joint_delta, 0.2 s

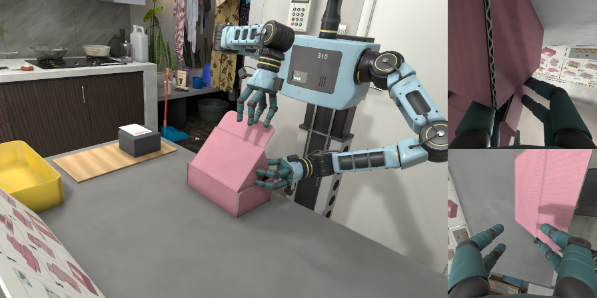R joints 99 1 -86 76 83 -91 -108, 505 74 1082, 26 1 -97, -96 -4 -26, 57, tips 18 -36 131, 19 36 131, -19 37 131, -19 -37 131. L joints 36 55 -86 114 -64 -47 30, 504 116 926, 92 -39 -6, 39 92 -5, 0, tips 18 6 129, 19 -7 130, -19 -8 131, -19 4 129. Torso joints 728. Base. Camera 1120 561 1334, -66 -63 -40, -72 69 8

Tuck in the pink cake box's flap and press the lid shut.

R497502498509498501512501t500500500i500501500m500500500r500500500 L501499499496508505499500t500484492i501534473m501536470r501478488 B500500500
